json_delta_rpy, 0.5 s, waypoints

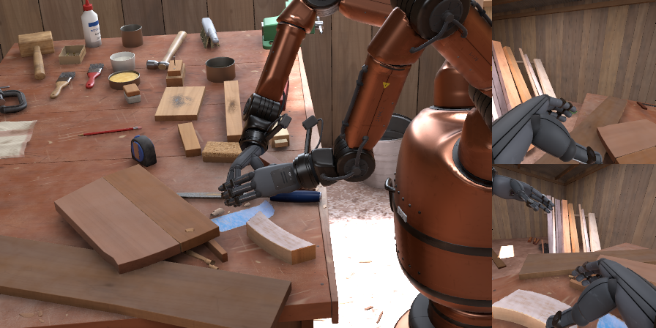R 500 58 98, -33 66 -68, 82 56 14, 70, tips 13 -2 105, 18 80 105, 3 81 105, -10 81 102. L 520 246 232, 63 -56 -54, -73 -65 -18, 70, tips 13 2 105, 18 -81 106, 3 -81 105, -10 -81 102. Camera 462 1541 985, 3 -88 -48, -100 -1 -6

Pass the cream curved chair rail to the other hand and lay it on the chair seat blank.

{"right": {"position": {"x": -13.3, "y": 26.8, "z": -73.8}, "rotation": {"roll": 0.0, "pitch": 0.0, "yaw": -0.1}, "thumb": {"thumb_x": 0.1, "thumb_y": -0.2, "thumb_z": -0.1}, "index": {"index_x": 0.0, "index_y": 0.2, "index_z": 0.0}, "middle": {"middle_x": 0.0, "middle_y": 0.3, "middle_z": 0.0}, "ring": {"ring_x": -0.1, "ring_y": -0.4, "ring_z": 0.0}}, "left": {"position": {"x": 0.0, "y": -0.1, "z": 0.0}, "grip": 0.86, "thumb": {"thumb_x": 0.1, "thumb_y": 0.3, "thumb_z": -0.1}, "index": {"index_x": 0.0, "index_y": -0.8, "index_z": 0.5}, "middle": {"middle_x": 0.0, "middle_y": -0.2, "middle_z": -0.7}, "ring": {"ring_x": 0.0, "ring_y": 0.2, "ring_z": 0.0}}}
